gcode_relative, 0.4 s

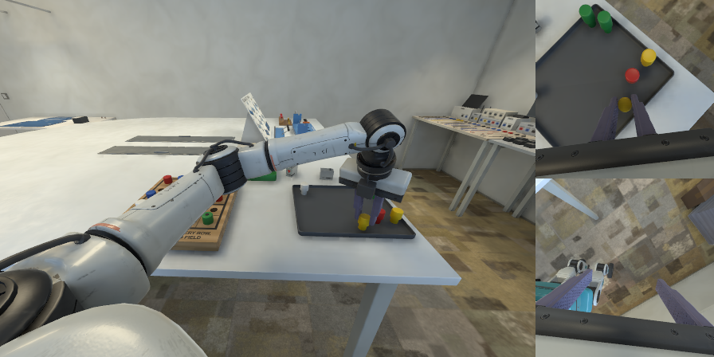R 328 -339 275, 0 0 -100, 0 -100 0, 128. L 613 173 44, 34 2 -94, 7 -100 0, 26. Base. Head 45 28. Camera 135 64 375, 63 62 -46, 70 -71 0

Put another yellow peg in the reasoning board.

T2 G91 G1 X-0.7 Y0.8 Z15.9 A0.0 B0.0 C0.0 S16.9
